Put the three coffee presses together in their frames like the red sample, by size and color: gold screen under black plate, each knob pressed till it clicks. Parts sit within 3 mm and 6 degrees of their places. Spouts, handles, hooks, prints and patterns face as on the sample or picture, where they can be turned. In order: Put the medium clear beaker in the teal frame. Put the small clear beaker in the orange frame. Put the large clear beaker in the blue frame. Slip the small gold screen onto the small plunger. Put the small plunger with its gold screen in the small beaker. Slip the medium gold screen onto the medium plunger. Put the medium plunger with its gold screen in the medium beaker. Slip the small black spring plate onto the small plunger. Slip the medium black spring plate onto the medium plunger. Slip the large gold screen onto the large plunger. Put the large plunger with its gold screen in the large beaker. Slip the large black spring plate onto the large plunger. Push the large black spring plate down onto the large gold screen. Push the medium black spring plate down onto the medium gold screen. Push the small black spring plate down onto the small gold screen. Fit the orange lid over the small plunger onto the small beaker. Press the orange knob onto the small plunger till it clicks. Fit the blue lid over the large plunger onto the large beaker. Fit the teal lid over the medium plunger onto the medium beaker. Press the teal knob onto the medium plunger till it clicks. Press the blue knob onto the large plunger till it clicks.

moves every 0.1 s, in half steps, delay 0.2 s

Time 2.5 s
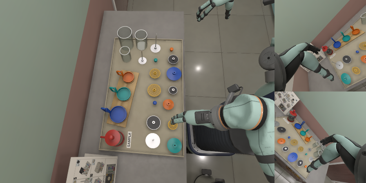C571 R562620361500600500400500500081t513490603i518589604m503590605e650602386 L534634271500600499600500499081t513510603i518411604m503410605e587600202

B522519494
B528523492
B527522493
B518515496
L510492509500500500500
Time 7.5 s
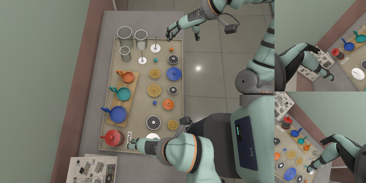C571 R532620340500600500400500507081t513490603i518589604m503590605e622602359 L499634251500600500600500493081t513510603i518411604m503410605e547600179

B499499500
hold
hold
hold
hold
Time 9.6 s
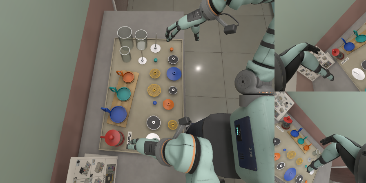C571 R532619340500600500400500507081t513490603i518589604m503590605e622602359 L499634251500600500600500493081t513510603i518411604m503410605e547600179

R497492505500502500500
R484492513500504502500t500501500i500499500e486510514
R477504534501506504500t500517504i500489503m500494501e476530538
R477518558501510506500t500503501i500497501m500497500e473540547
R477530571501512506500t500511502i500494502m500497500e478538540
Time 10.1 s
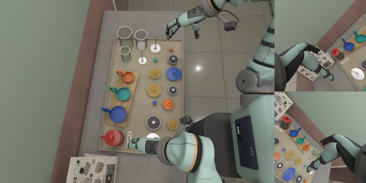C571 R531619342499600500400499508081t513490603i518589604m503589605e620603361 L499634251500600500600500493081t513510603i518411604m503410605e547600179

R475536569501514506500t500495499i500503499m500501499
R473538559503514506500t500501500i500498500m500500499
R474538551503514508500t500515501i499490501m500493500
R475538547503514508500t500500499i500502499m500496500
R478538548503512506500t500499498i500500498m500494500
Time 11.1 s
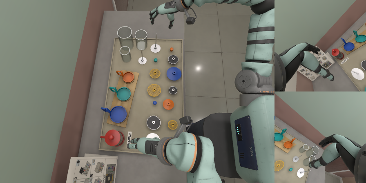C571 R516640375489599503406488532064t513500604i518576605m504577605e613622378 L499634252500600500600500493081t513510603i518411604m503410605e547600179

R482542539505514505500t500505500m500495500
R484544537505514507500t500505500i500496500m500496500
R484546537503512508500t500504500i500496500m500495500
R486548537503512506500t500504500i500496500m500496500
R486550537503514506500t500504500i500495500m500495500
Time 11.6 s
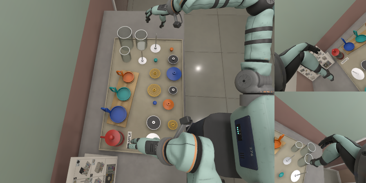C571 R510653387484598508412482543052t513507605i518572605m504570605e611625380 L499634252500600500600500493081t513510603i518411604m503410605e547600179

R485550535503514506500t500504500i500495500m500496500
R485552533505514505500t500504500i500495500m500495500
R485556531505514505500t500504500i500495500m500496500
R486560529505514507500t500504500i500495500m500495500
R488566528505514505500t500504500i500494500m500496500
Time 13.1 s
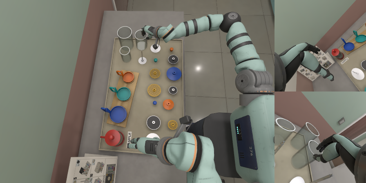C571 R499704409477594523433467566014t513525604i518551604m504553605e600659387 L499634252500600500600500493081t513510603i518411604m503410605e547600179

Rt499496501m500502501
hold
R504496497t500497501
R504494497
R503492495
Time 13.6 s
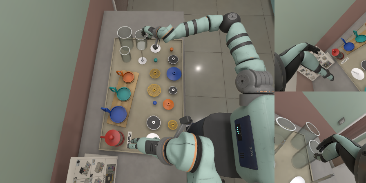C571 R499705409477594523433467566015t513526604i518553605m503554605e600659387 L499634252500600500600500493081t513510603i518411604m503410605e547600179

hold
hold
hold
R502504498t500501500
R502514498
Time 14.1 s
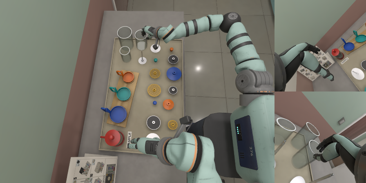C571 R500704408477594523432467566017t513525605i518554605m503554605e600659387 L499634252500600500600500493081t513510603i518411604m503410605e547600179

R502522498t500506499i500497499m500498499
R501528496t500501500i500499500m500499500
R501526496i500499500
R502524498
R502522498
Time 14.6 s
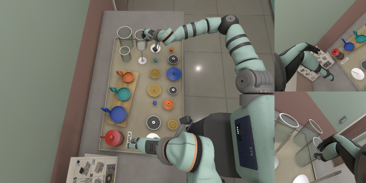C571 R499711408477594523433467566012t513528604i518552605m503553605e600663387 L499634252500600500600500493081t513510603i518411604m503410605e547600179

R502520498500500500500
R502518498
R504514497t500503500i500498500m500497500
R504508497t500505500i500496500m500495500
R502502498i500495500m500495500
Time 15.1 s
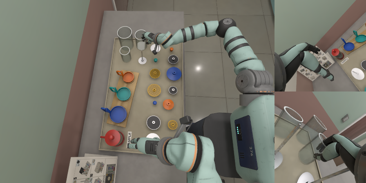C571 R499717408477595523432467566014t513526605i518552605m503553605e599667387 L499634252500600500600500493081t513510603i518411604m503410605e547600179

Rt500505500i500495500m500495500
Rt500505500i500495500m500494500
Rt500505500i500495500m500494500
Rt500503499i500498499m500499499
Rt501509496i500495497m500498498
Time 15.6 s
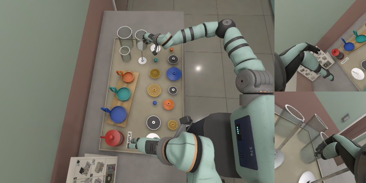C571 R499718408477595523432467566002t513532605i518547606m503546606e599668387 L499634252500600500600500493081t513510603i518411604m503410605e547600179

Rt502515493i499492496m501497497
R502494498t502516493i499491496m501495497
R502490498
R504484497t501514495
R504478497
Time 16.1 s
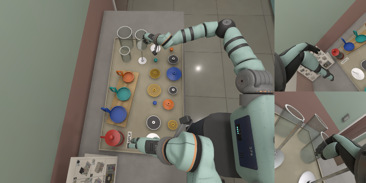C571 R499718408477595523432468566000t513534604i517546605m504546605e599668387 L499634252500600500600500493081t513510603i518411604m503410605e547600179

R502468498500498500500e500476502
R502454498
R502440498500498500500
R502428498500496500500
R504414497500494502500
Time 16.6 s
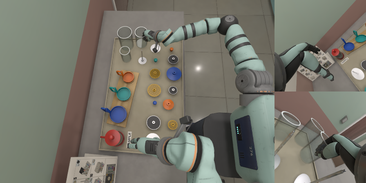C571 R499710408477595522432468565000t513534604i517546605m504546605e599663387 L499634252500600500600500493081t513510603i518411604m503410605e547600179

R504404497500492502500
R503400495500492500500
R501396494500492500500
R500398488500492500500
R497402480500492500500
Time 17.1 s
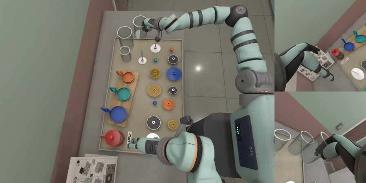C571 R499686408475595521428467561000t513534604i517546605m504546605e602649387 L499634252500600500600500493081t513510603i518411604m503410605e547600179

R493412469500492500500
R491420455500490500500
R486432438500490500500
R481446424502490502500
R480458414502490502500
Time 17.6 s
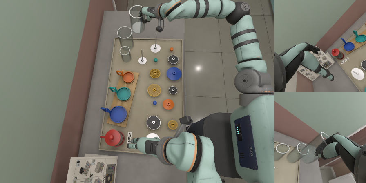C571 R497662399474595518423468555000t513534604i517546605m504546605e601643386 L499634252500600500600500493081t513510603i518411604m503410605e547600179

R477470407500490500500
R476480403500490500500
R476490401500490500500
R476498401498490500500
R476504401498488502500
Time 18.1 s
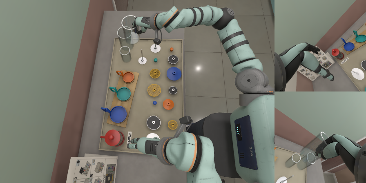C571 R490654375472595516418468547000t513534604i517546605m504546605e587648384 L499634252500600500600500493081t513510603i518411604m503410605e547600179

R476512401500488502500
R476520403500490500500
R477528407500490500500
R477536411500490500500
R480546416500490500500
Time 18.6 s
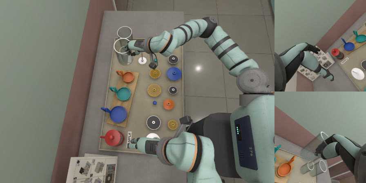C571 R482659348470595513414468538000t513534604i517546605m504546605e570654378 L499634252500600500600500493081t513510603i518411604m503410605e547600179

R484556426500490500500
R486566439498490502500
R490576451498490502500
R494584464500492500500
R496586476500492500500
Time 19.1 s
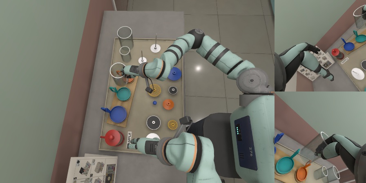C571 R476675328469595510410467530000t513534604i517546605m504546605e559663370 L499634252500600500600500493081t513510603i518411604m503410605e547600179

R500584486500494500500
R503578493500496500500
R503566495500496502500
R502552498500496502500
R502536500
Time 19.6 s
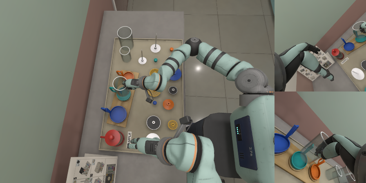C571 R475699323469595508409468525000t513534604i517546605m504546605e560676368 L499634252500600500600500493081t513510603i518411604m503410605e547600179

R504522499
R504510497
R502502498
hold
hold
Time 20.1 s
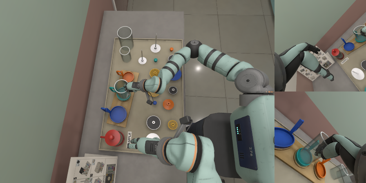C571 R475708323468595508409467524000t513534604i517546605m504546605e562681368 L499634252500600500600500493081t513510603i518411604m503410605e547600179

hold
R500498498500500500500
R498502498500500498500
R498504498
R498504498500500498500
R498504498499500496500e493494497
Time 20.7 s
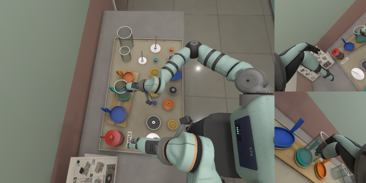C571 R474709323469595508408468524000t513534604i517546605m504546605e562682367 L499634252500600500600500493081t513510603i518411604m503410605e547600179

R498504498
R500506498
R502508498
R502504500
hold
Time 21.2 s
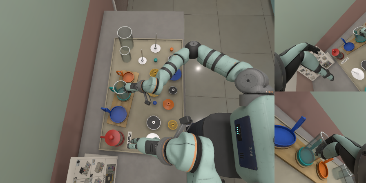C571 R473712323471595507408470524000t513534604i517546605m504546605e561682367 L499634252500600500600500493081t513510603i518411604m503410605e547600179

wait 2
R502500498t501507498i500495499m500497499
Rt501500500i500500501m500499500
Rt500499500i500501500m500501500
Rt500499500i500503500m500502500
Rt500498499i500505500m500503499
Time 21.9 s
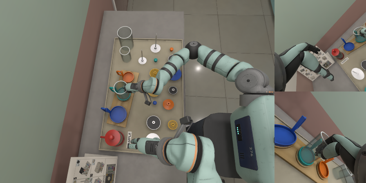C571 R473712323471595507408470524000t513534604i517546606m504546605e561682367 L499634252500600500600500493081t513510603i518411604m503410605e547600179

Rt500498500i500503500m500503500
Rt500491500i500508500m500508500
Rt500484500i500512500m500511500
Rt500482500i500517500m500515500
Rt500480500i500514500m500517500
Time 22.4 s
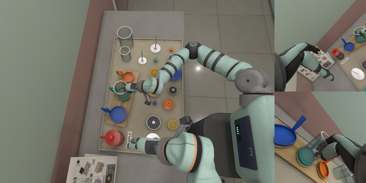C571 R473713323471595507408470524008t513530604i517551605m504550605e561682367 L499634252500600500600500493081t513510603i518411604m503410605e547600179

Rt500483500i500519500m500519501
Rt500482500i500520500m500521500
Rt500483499i500519498m500520500
hold
Rt500492499
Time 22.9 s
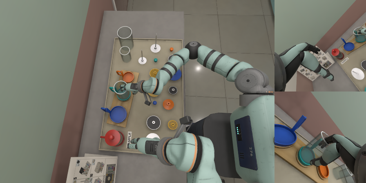C571 R473713323471595507408470524061t513504605i517577606m504576606e561682367 L499634252500600500600500493081t513510603i518411604m503410605e547600179

Rt500496499
hold
hold
R502486498
R500474498
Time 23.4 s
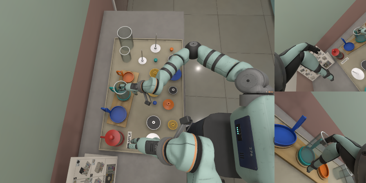C571 R473713323471595507408470524081t513489603i517585605m504589605e561682367 L499634252500600500600500493081t513510603i518411604m503410605e547600179

R498460500
R496448501
R492452501499500496500
R488468502499500494500
R477480506498500486500
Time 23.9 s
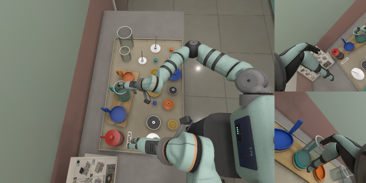C571 R472705323471595507408470524081t513489603i517585605m504589605e560679367 L499634252500600500600500493081t513510603i518411604m503410605e547600179

R465484508496500478500t500501501m500499500
R469492507494500477500
R480502503495500481500t500502501i501501500
R492510499497500482500t500504501i501500500
R498514500497500484500i500501500
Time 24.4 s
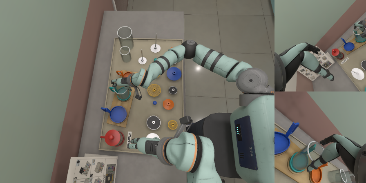C571 R465700325487599504404486525081t513491604i517585605m504589605e553673362 L499634252500600500600500493081t513510603i518411604m503410605e547600179

R502510500498500490500t500505501i500497500m500495500
R504504499499500496500t500499500i500496500
R502502500i500501500
R502504500m500495500
R502508500500500498500t500508502i500498500m500498500
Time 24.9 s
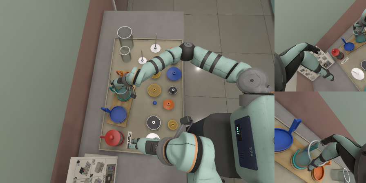C571 R464703326498600502403498525080t512492604i518586605m504585605e550673359 L499634252500600500600500493081t513510603i518411604m503410605e547600179

R502512500498500498500
R500514500498500498500t500510502i500494501m500499500
R500520502t500510502i500493502
R500522502t501511503m500498500
R500520500t501512503i499493502
